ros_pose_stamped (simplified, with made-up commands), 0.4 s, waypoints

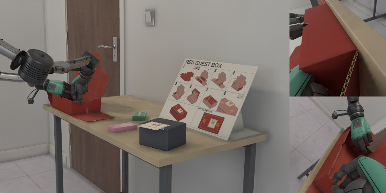R 523 -115 815, 8 1 -100, 0 100 1, 0, tips 19 48 121, 23 64 126, 5 40 118, -10 42 56, -22 42 51. L 604 119 791, 91 0 -41, -3 100 -6, 0, tips 10 -41 123, 16 -53 126, 3 -53 124, -10 -43 56, -22 -41 51. Base. Camera -214 -1623 1146, 58 80 -18, 81 -59 1
right_pose: {position: {x: 0.5235, y: -0.1150, z: 0.8147}, orientation: {x: -0.002, y: 0.999, z: 0.006, w: 0.039}}
right_gripper: {position: 0.0000}
right_thumb: {thumb_x: 0.0192, thumb_y: 0.0483, thumb_z: 0.1209}
right_index: {index_x: 0.0234, index_y: 0.0637, index_z: 0.1264}
right_middle: {middle_x: 0.0050, middle_y: 0.0401, middle_z: 0.1180}
right_ring: {ring_x: -0.0101, ring_y: 0.0420, ring_z: 0.0559}
right_little: {little_x: -0.0220, little_y: 0.0423, little_z: 0.0512}
left_pose: {position: {x: 0.6037, y: 0.1190, z: 0.7915}, orientation: {x: -0.027, y: 0.839, z: -0.016, w: 0.543}}
left_gripper: {position: 0.0000}
left_thumb: {thumb_x: 0.0098, thumb_y: -0.0412, thumb_z: 0.1233}
left_index: {index_x: 0.0164, index_y: -0.0526, index_z: 0.1258}
left_middle: {middle_x: 0.0033, middle_y: -0.0535, middle_z: 0.1244}
left_ring: {ring_x: -0.0101, ring_y: -0.0430, ring_z: 0.0558}
left_little: {little_x: -0.0218, little_y: -0.0415, little_z: 0.0512}
base: {forward: 0.0000, left: 0.0000, turn_left: 0.000}

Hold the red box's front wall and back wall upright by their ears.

right_pose: {position: {x: 0.5273, y: -0.1140, z: 0.8118}, orientation: {x: 0.001, y: 0.999, z: -0.001, w: 0.035}}
right_gripper: {position: 0.0056}
right_thumb: {thumb_x: 0.0175, thumb_y: 0.0367, thumb_z: 0.1219}
right_index: {index_x: 0.0227, index_y: 0.0688, index_z: 0.1254}
right_middle: {middle_x: 0.0040, middle_y: 0.0554, middle_z: 0.1214}
right_ring: {ring_x: -0.0101, ring_y: 0.0408, ring_z: 0.0579}
right_little: {little_x: -0.0213, little_y: 0.0414, little_z: 0.0518}
left_pose: {position: {x: 0.6063, y: 0.1145, z: 0.7906}, orientation: {x: -0.014, y: 0.826, z: -0.017, w: 0.563}}
left_thumb: {thumb_x: 0.0181, thumb_y: -0.0667, thumb_z: 0.1120}
left_index: {index_x: 0.0191, index_y: -0.0360, index_z: 0.1190}
left_middle: {middle_x: 0.0054, middle_y: -0.0426, middle_z: 0.1190}
left_ring: {ring_x: -0.0102, ring_y: -0.0433, ring_z: 0.0556}
left_little: {little_x: -0.0212, little_y: -0.0409, little_z: 0.0519}
base: {forward: -0.0006, left: 0.0000, turn_left: 0.000}
